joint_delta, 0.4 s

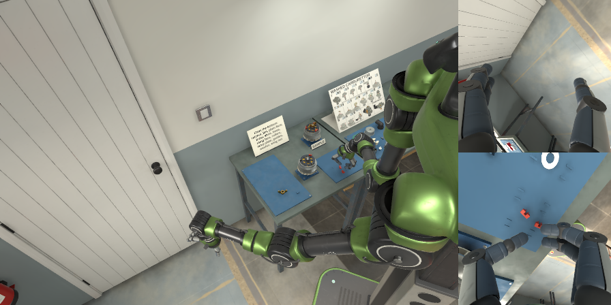R joints 74 -3 84 40 -69 100, 250 -562 882, 0 0 -100, -100 8 0, 18, tips 0 -18 130, 12 17 131, -12 17 131. L joints 0 38 50 0 -99 0, 727 220 1019, 48 0 -88, -88 0 -48, 126, tips 0 75 145, 12 -74 147, -12 -74 147. Torso joints 833. Base. Camera 211 614 2184, 40 -58 -71, -89 -43 -15

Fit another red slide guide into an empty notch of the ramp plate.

R511499480503516483499t500500500i500500500m500500500 B500500500
